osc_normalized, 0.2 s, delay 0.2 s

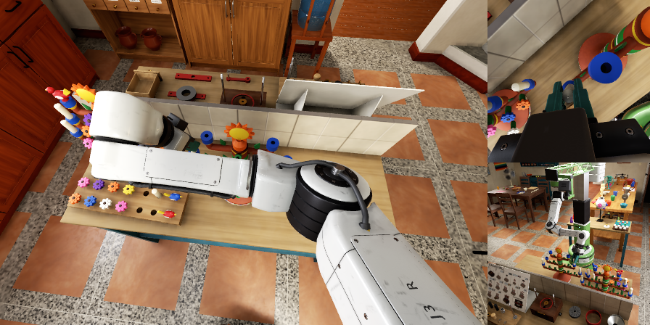R 728 451 256, 42 -12 -90, -28 -96 0, 17. Base. Head 20 63. Camera 502 217 720, 43 16 -89, 35 -94 0

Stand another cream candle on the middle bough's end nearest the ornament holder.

[0.001, 0.001, -0.003, 0.000, 0.000, 0.000, 0.32, 0.000, 0.000, 0.000, 0.000, 0.000]
